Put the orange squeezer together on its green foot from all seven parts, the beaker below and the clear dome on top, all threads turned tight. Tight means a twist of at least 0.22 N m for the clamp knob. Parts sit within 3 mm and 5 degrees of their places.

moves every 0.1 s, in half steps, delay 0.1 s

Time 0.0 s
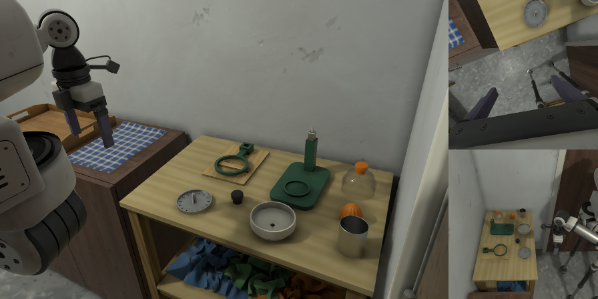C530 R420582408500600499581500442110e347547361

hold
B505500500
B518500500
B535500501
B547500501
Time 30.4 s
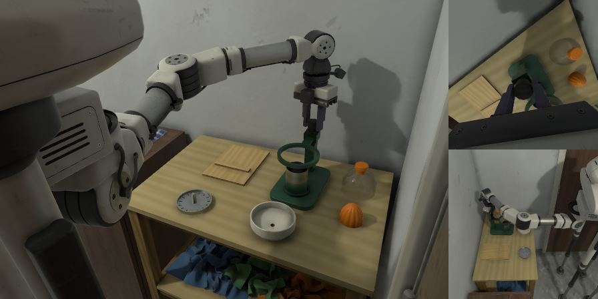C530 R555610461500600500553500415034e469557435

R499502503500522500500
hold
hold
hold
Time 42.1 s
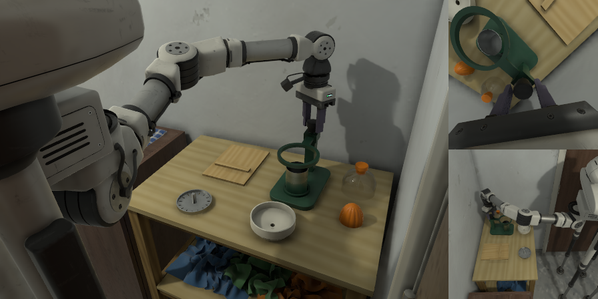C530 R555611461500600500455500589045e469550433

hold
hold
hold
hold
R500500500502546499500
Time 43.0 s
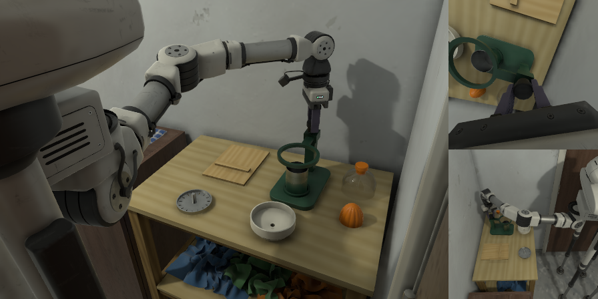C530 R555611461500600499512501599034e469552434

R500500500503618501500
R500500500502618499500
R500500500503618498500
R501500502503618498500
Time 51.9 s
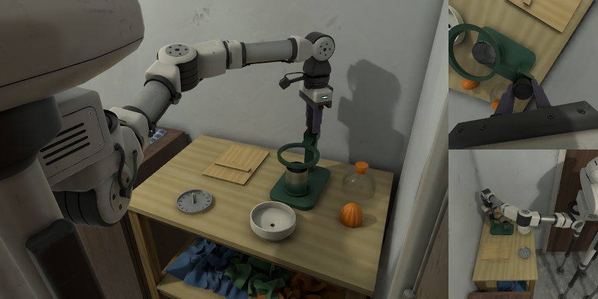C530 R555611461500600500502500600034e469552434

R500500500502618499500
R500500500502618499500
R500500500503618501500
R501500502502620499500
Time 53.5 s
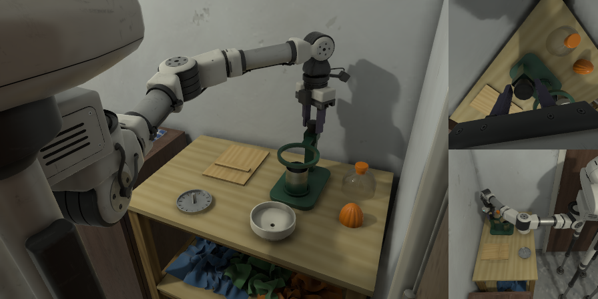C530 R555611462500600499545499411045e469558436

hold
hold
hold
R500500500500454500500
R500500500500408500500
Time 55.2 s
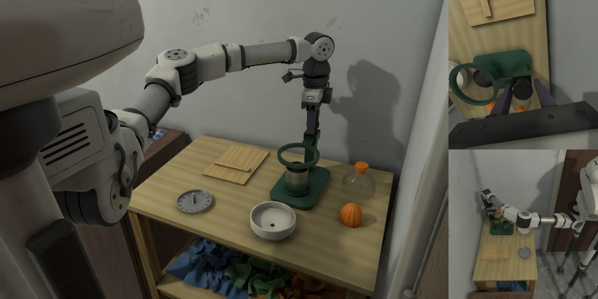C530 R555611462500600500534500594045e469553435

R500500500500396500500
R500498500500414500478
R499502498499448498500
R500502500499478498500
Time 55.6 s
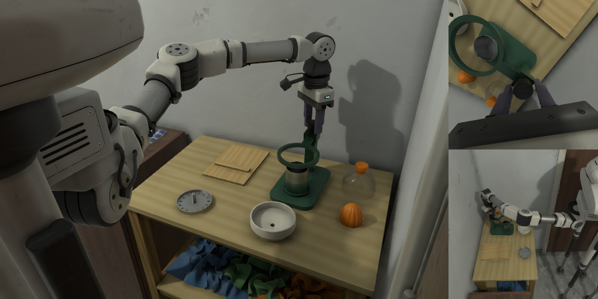C530 R555611461500600500464500593045e469550434

R500500500500496500500
R500500500
hold
hold
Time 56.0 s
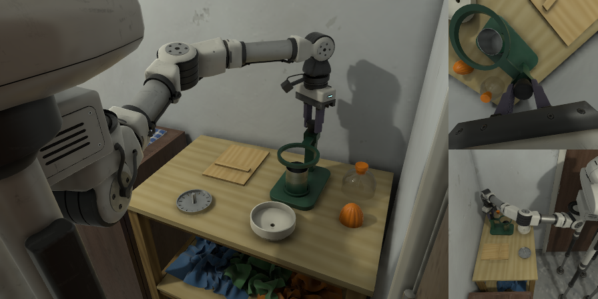C530 R555611461500600500455500589034e469550434

R500500500500546500500
R500500500502590499500
R500500500502616499500
R500500500503618501500
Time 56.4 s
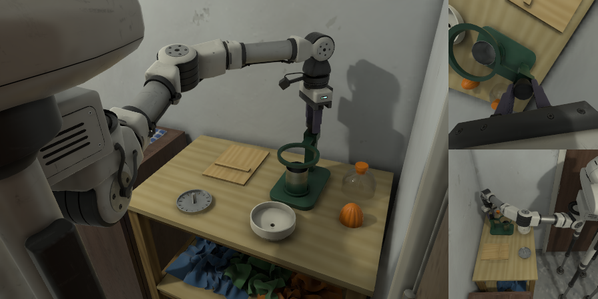C530 R555611461500600500492500600034e469551434

R500500500503620501500
R501500502503618501500
R501500502502618499500
R499500503503618498500
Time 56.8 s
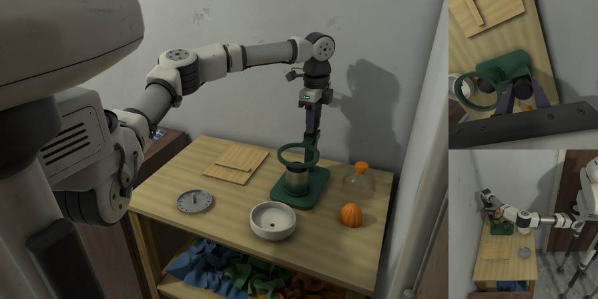C530 R555611461499600499567501574034e469554434

R501500502503620498500
R501500502503618498500
R501500502501618497500
R501500502501618497500
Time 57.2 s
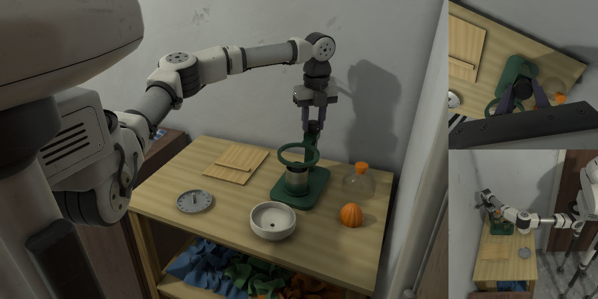C530 R555611461499600500600501502034e469556435

R501500502501620497500
R501500502501616497500
R501500502502604499500
R501500502502588499511
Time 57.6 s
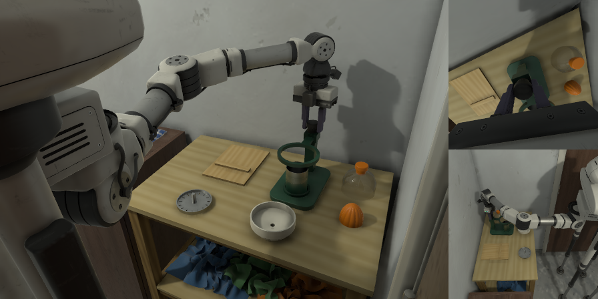C530 R555611461499600500565500424034e469558435

R501500502501554497500
R501498502500522500500
R500500500500504500500
R502500499
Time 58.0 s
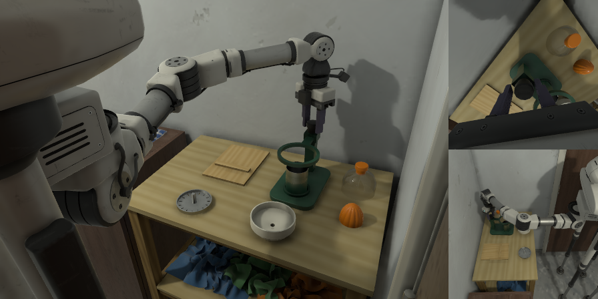C530 R555611462500600500545500411045e469558436

hold
hold
hold
R500500500500454500500
R500500500500408500500
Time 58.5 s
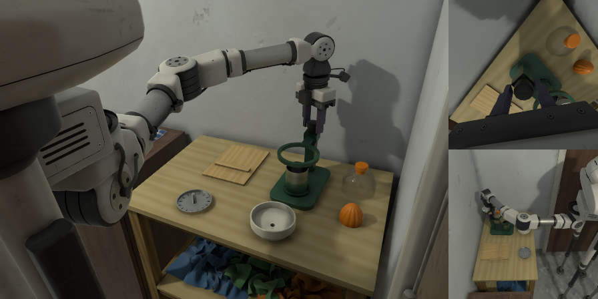C530 R555611462500600500546500411045e469558435

R500500500498384501500
R500500500497382499500
R500500500499382498500
R500500500500382500500
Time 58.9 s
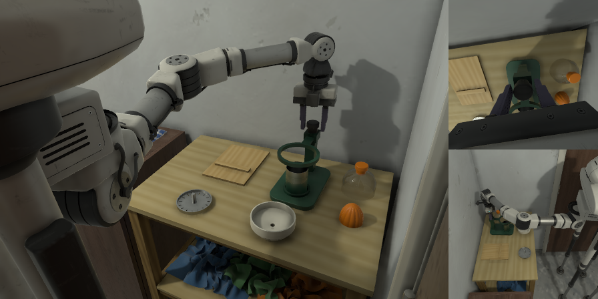C530 R555611462500600500595500470045e469557435

R500500500498382501500
R500500500497382499500
R500500500499382498500
R499500498500382500500
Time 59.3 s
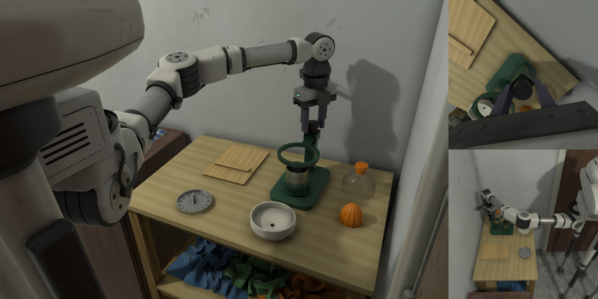C530 R555611462500600500582500557045e469555435

R500500500498380501500
R500500500498380501500
R500500500499382498500
R500500500500384500500
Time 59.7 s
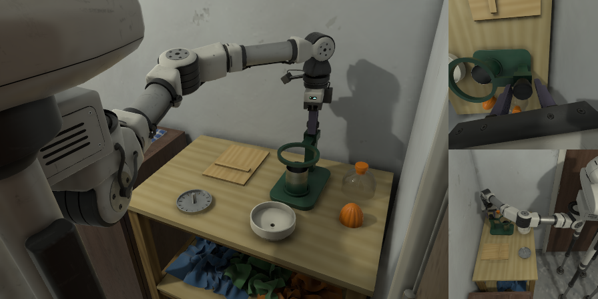C530 R555611461500600500514500599045e469553434

R500500500500396500500
R502500499500414500478
R500500500499448498500
R498500501499478498500
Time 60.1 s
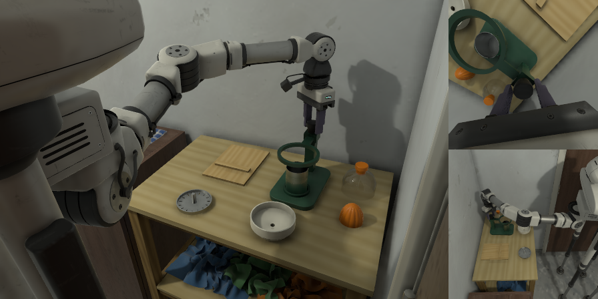C530 R555611461500600500456500590045e469551434

hold
R500502500
hold
hold
hold
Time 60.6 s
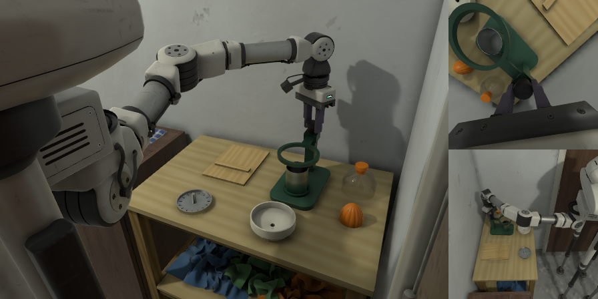C530 R555611461501600500455500589034e469551434

R500502500501548502500
R500500500501594502500
R500500500503620501500
R500500500503622501500
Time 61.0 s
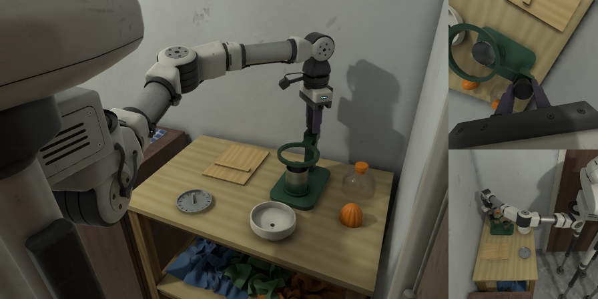C530 R555611461500600499504501600034e469553434

R500500500503624501500
R500500500503624501500
R501500502503624498500
R501500502503624498500
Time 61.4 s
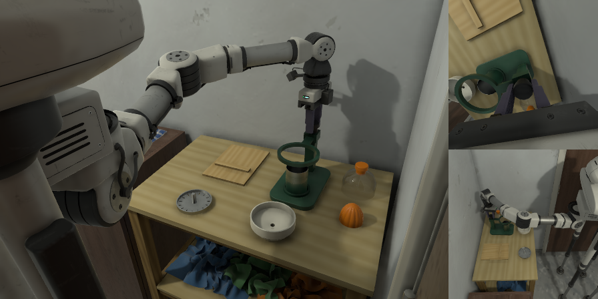C530 R555611461499600499578501563034e469555435

R501500502503624498500
R501500502502624499500
R501500502501624497500
R501500502501620497500
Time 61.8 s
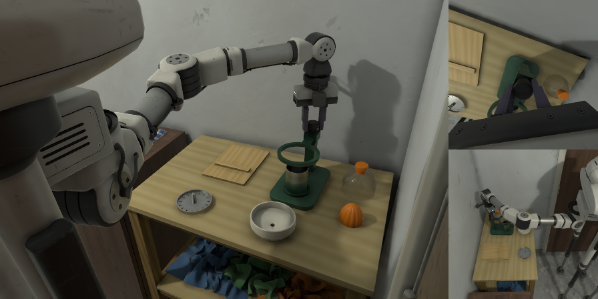C530 R555611461499600500600501494034e469557435

R501500502501608497500
R501500502501592497511
R501500502501556497500
hold
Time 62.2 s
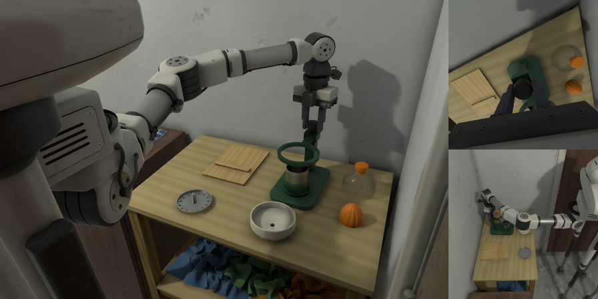C530 R555611461499600500570501429034e469558435

hold
R501500502499500498500
hold
hold
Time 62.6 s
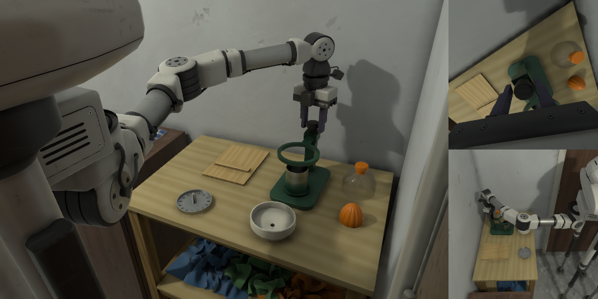C530 R555611462500600500569500428045e469558436

hold
R500500500500456500500
R500502500500414500500
R500500500500390500500
R500500500498390501500
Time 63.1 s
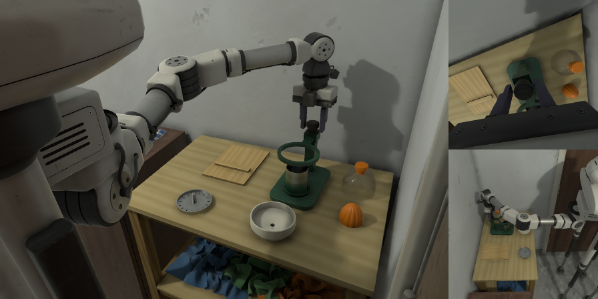C530 R555611462500600500586500449045e469558435

R500500500497400499500
R502500499499418498478
R500500500500450500500
hold
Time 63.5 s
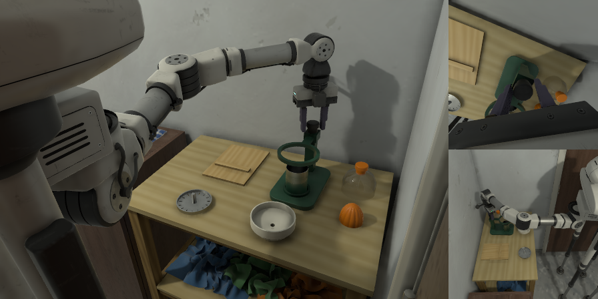C530 R555611462500600500598500520045e469557435

hold
R500502500500500500500
hold
hold
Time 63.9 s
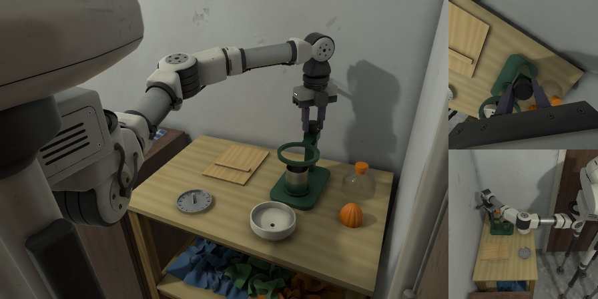C530 R555611461500600500597500524034e469557435

hold
R500500500500528500500
R500500500500554500500
R500500500502562499500
R500500500502552499500
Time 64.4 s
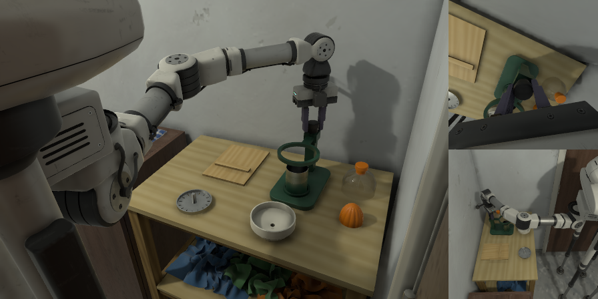C530 R555611461500600500600500501034e469557435

R502500499500540500500
R502500499500530500500
R502500499500522500500
R500500500500516500500
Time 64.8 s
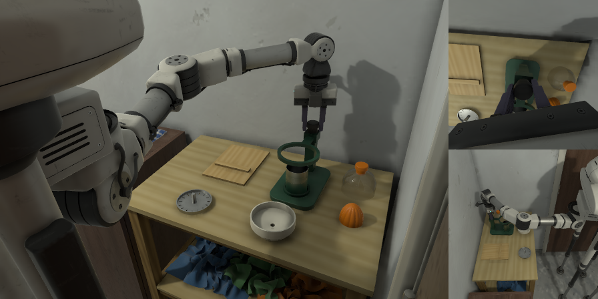C530 R555611461500600500597500476034e469557435

hold
hold
hold
R502500499500504500511
hold
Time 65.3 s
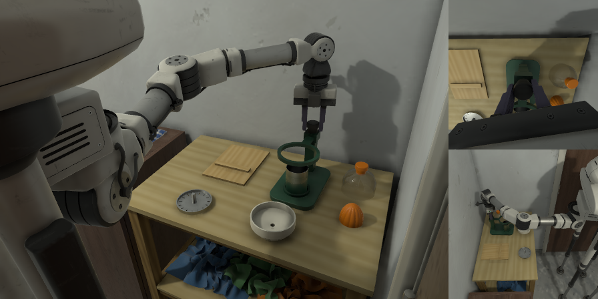C530 R555611461500600500596500472034e469558435

hold
R500498500
hold
hold
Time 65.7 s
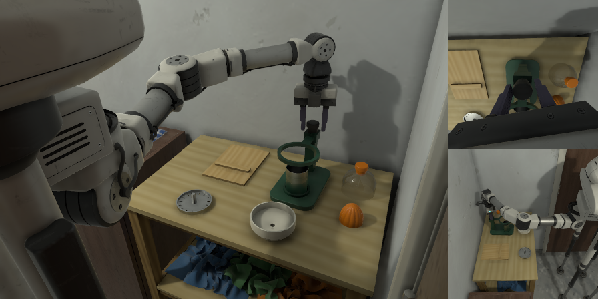C530 R555611461500600500596500471045e469558435

hold
R500490500
R500474500
R496454498
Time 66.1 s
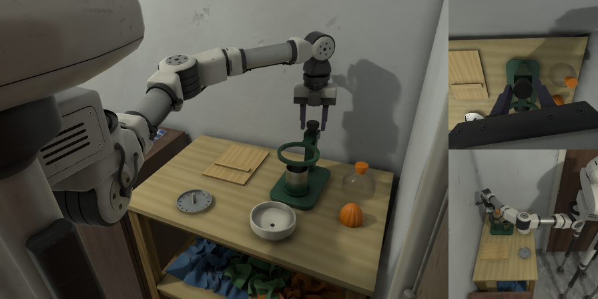C530 R555609461500600500596500471045e469556435

R491442492
R472450472500502500500
R455466450500504500480e440468509
R433492428500506500500
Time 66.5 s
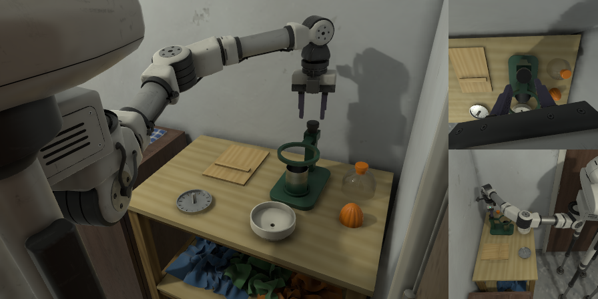C530 R550600456500600500595500469045e463551436

R421508414500508500500
R412526407498510501500
R412532407498510501500
R414538406498508501500
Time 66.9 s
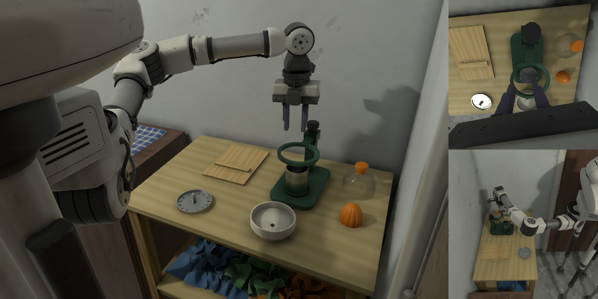C530 R534603439500600501593500464025e444549438

R414540406498508501500
R416548410498508501500
R420556412498508501500
R426572420498508501500
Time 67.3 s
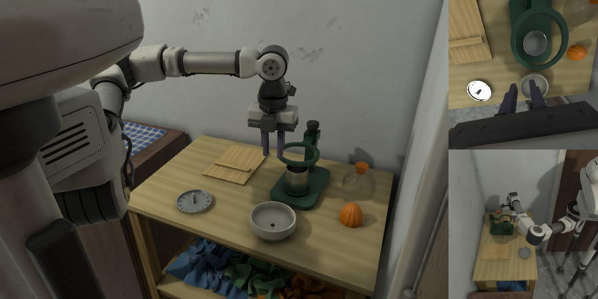C530 R520611423500600501591500459025e432550438

R435584431498508501500
R452590449
R471584466
R486564483500502500500
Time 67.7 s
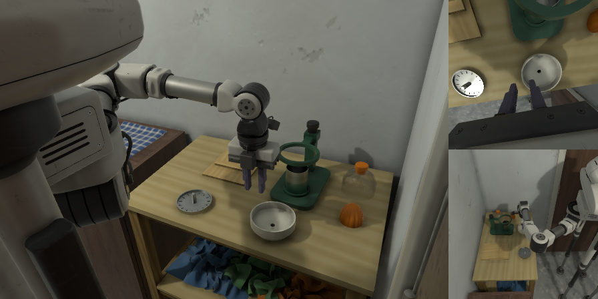C530 R507629410500600500590500456025e422558438

R494542494500502500500
R500520500
hold
hold
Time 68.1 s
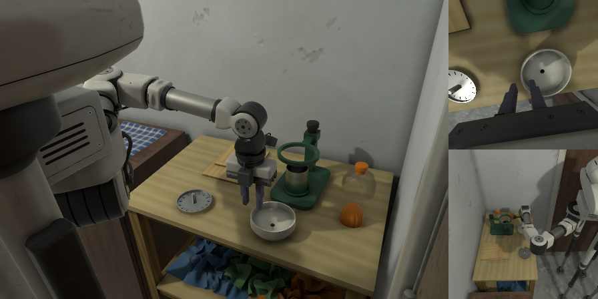C530 R507635409500600500589500455025e422561438

hold
R498508501
R498518504
R498534504
R498542504
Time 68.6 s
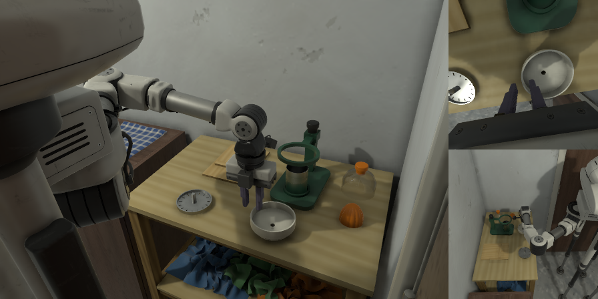C530 R506638409500600500589500455025e422563438

R498538501
R500526500
R500514500
hold
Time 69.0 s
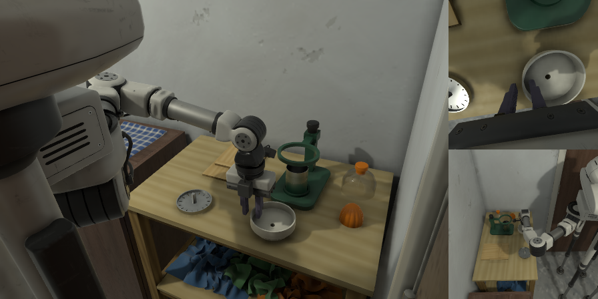C530 R506644410500600500589500455025e423565439

hold
R500500500500500500475
hold
hold
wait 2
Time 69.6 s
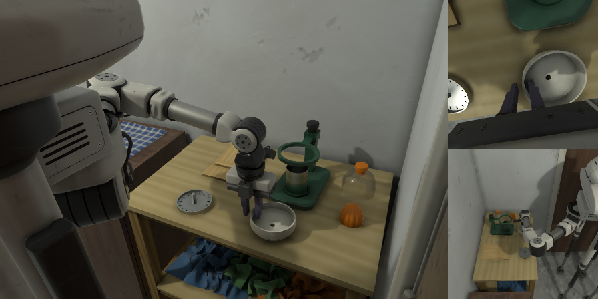C530 R506644410500600500589500455015e423566439

hold
hold
hold
R500488500
R500472500
